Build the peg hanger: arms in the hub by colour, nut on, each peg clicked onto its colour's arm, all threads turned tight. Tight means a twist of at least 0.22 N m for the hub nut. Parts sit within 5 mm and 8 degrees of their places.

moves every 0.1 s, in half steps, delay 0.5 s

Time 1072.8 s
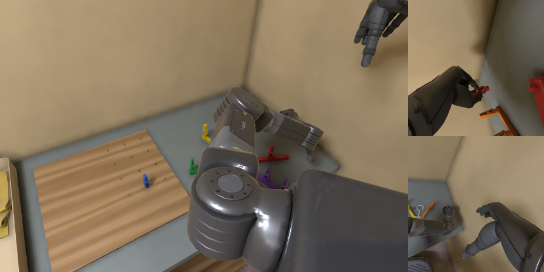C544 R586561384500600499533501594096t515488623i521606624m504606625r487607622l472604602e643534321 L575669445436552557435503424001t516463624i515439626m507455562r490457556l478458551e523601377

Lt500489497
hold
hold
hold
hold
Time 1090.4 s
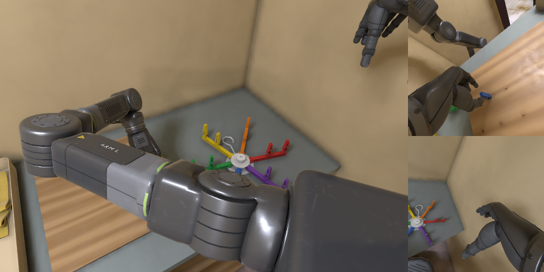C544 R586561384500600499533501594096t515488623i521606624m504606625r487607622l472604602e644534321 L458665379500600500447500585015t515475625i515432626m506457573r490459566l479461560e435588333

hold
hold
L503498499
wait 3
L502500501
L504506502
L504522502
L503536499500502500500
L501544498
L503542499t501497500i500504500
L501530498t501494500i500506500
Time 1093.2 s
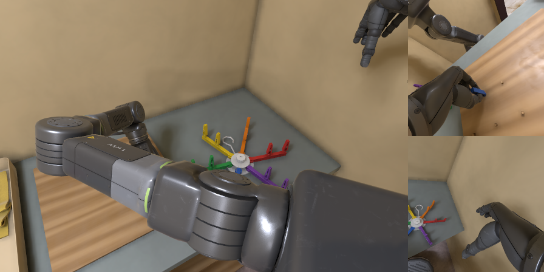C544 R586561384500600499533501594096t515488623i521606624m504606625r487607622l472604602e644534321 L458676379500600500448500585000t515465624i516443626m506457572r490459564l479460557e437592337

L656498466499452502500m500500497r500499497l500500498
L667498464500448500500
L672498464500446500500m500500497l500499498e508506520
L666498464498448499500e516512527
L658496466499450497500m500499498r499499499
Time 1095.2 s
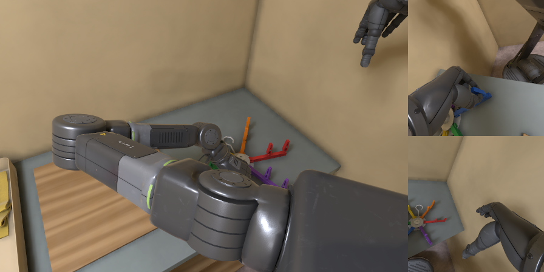C544 R586561384500600499533501594096t515488623i521606624m504606625r487607622l472604602e644534321 L528670365501600498403501526001t515465624i516443626m506455563r490458557l478459551e441595343

L501508498
L501508498
L501508498
L498508499500500500500
L498506499
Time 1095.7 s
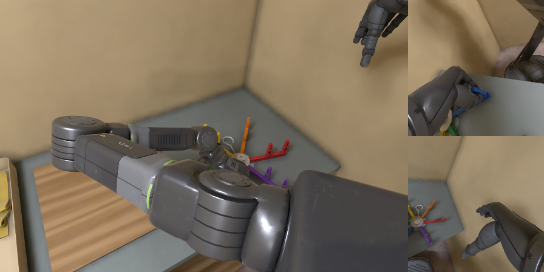C544 R586561384500600499533501594096t515488623i521606624m504606625r487607622l472604602e644534321 L528672365504600497403505526001t515465624i516443626m506455563r490458556l478459551e441595342

hold
hold
Lt502487496i503515494r500499499
L499506497t503482494i504520492
L499508497t503481493i504520491
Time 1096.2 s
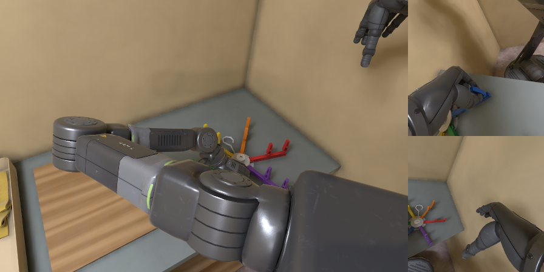C544 R586561384500600499533501594096t515488623i521606624m504606625r487607622l472604602e644534321 L528673365504600498404505526000t515465624i516443626m506455563r490458556l478459551e441596342

L500512496
L499514497t505482493i496520490
L497514496t509483494
L496514498t512483494i499519491
Lt514480493i503517493
hold
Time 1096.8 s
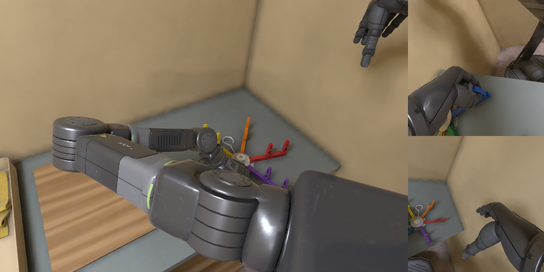C544 R586561384500600499533501594096t515488623i521606624m504606625r487607622l472604602e644534321 L528673365505600498403505526000t514463624i524445626m506455563r490457556l478459551e441596342

hold
hold
L498512495
L500512496i501519492
L498514495
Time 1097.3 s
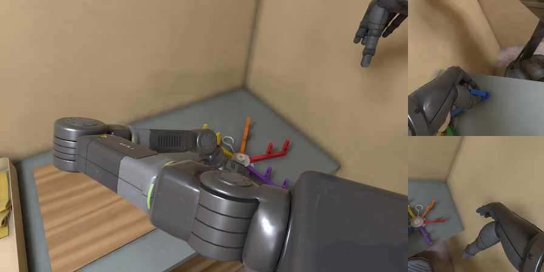C544 R586561384500600499533501594096t515488623i521606624m504606625r487607622l472604602e643534321 L528674365505600498404505526000t510465624i516446625m506455563r490457556l478459551e441596342

L498516495
hold
hold
hold
L498512495t508478492i502522490
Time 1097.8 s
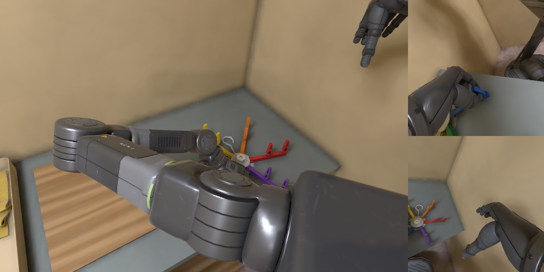C544 R586561384500600499533501594096t515488623i521606624m504606625r487607622l472604602e643534321 L528675365505600498403505526000t515465624i519444626m506455563r490457556l478459551e441597342

L498514495t508476491i502523489
L497516496
L497518496t508476490i504522490
hold
L497516496
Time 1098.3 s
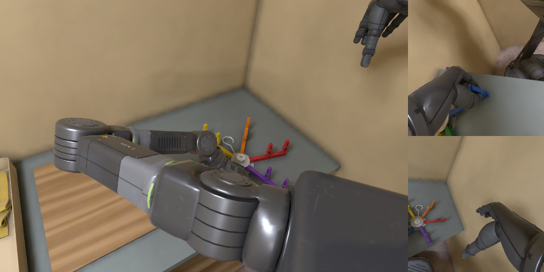C544 R586561384500600499533501594096t515488623i521606624m504606625r487607622l472604602e644534321 L528675365505600498403505526000t516464624i518444626m506455563r490457556l478459551e441597342

Lt501477491i503524489
hold
hold
L499510497
L499506497
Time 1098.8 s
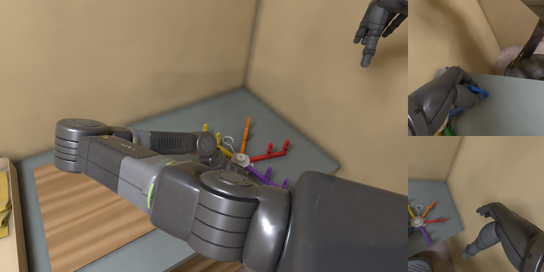C544 R586561384500600499533501594096t515488623i521606624m504606625r487607622l472604602e643534321 L528676365505600498404505526000t517463624i517444625m506455563r490457556l478459551e441597343

L501502498
L503498499
L505498498500498500500
Lt502483494i502519492
L505498498500498500500t500494498i500507498
Lt500500499i499499500
Lt500501500i499499500
L504494497t500499500
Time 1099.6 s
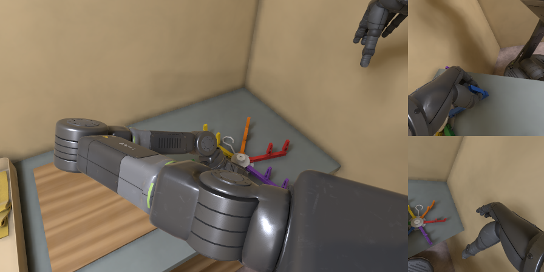C544 R586561384500600499533501594096t515488623i521606624m504606625r487607622l472604602e643534321 L528676365504600497403505525000t516463624i518444626m506455563r490457556l478459551e441597343

L501476498t501500500
L497452501502504501500t501503500i500497500
L485428513502514501500t500510500i498489499m500500502r500501502l500501503
L471418528501528503500t500511500i498487498m500500506r500502506
L447432550501550503500t499506500i498493499m500500507r500501504l501502504
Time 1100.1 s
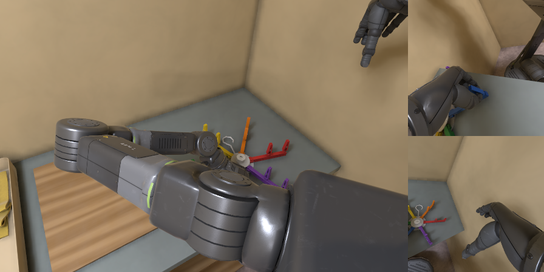C544 R586561384500600499533501594096t515488623i521606624m504606625r487607622l472604602e644534321 L528676365504600497403505524002t515466624i518442626m506455563r490457556l478459551e442597343

L426456567501570503500m500500506l501501505
L410480581501586503500m500501505r500502504l500500503e538510551
L405492588503592504500m500501504l500500503
L409496585503588504500
L419500572504578502500r500500502
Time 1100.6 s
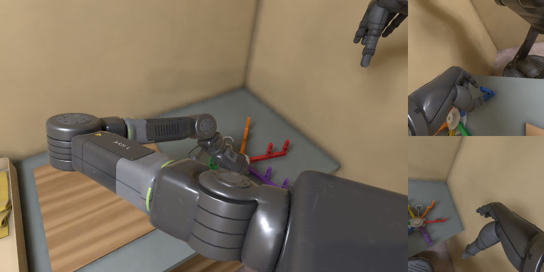C544 R586561384500600499533501594096t515488623i521606624m504606625r487607622l472604602e644534321 L524663369503600498407504536017t516475624i516431625m506455567r490459560l478460554e440593341

L440506551504558502500i499501500m500500501l501500501
L461514530503538504500r500499501
L482518514r500499501
L494518504501508503500
hold
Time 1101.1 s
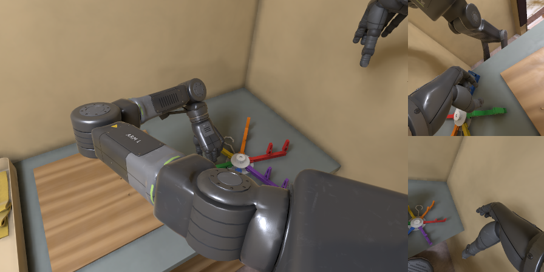C544 R586561384500600499533501594096t515488623i521606624m504606625r487607622l472604602e644534321 L503659388501600499450502587016t515475624i516431625m506457573r490461564l478461558e448595352

L501504498
hold
hold
hold
L501502498
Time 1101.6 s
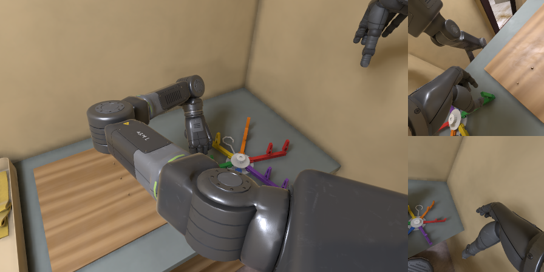C544 R586561384500600499533501594096t515488623i521606624m504606625r487607622l472604602e644534321 L496662394500600500472500596016t515475624i515431625m506457574r490460566l479461559e454597357

L501508498500502500500
L501522498
L501534498
L501544498
L501544498t500499500i500502500
L502532496t500496500i500504500
L502516496i500504500
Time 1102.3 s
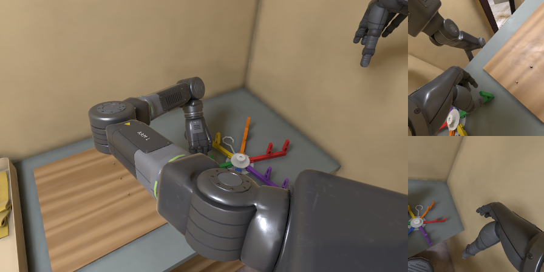C544 R586561384500600499533501594096t515488623i521606624m504606625r487607622l472604602e644534321 L496664394500600500473500596016t515475624i515431625m506457574r490460566l479461559e454598357

L502504496i500505500
Lt500497500i501505500
L501498498t500497500i501505500
Lt500497500i501505500
Lt500497500i500505500
